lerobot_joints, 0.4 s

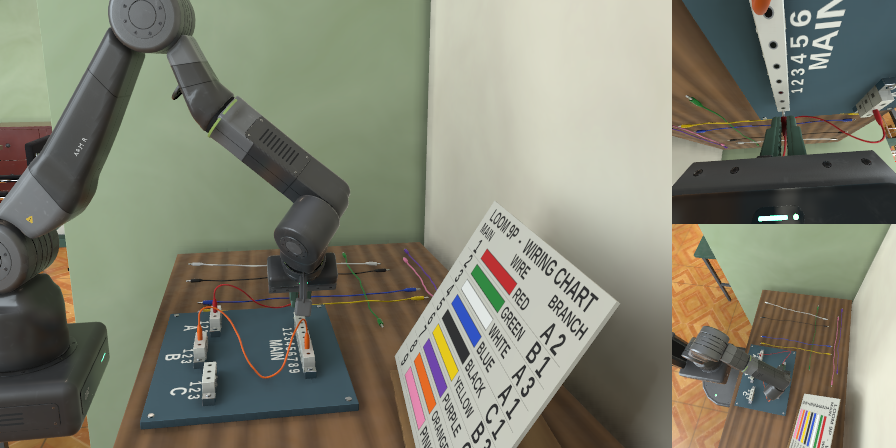R joints 11 44 86 46 67 -125, 523 17 73, 1 67 -74, -100 1 0, 7. Torso joints 398. Base. Camera 428 -1018 479, 15 96 -25, 99 -16 -1
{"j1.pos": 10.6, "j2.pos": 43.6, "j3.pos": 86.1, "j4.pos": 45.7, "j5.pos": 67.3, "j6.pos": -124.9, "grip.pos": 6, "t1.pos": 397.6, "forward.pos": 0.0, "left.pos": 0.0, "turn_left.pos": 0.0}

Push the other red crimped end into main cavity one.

{"j1.pos": 10.4, "j2.pos": 43.7, "j3.pos": 86.1, "j4.pos": 45.8, "j5.pos": 67.1, "j6.pos": -125.0, "grip.pos": 0, "t1.pos": 397.6, "forward.pos": -0.1, "left.pos": 0.2, "turn_left.pos": 0.0}
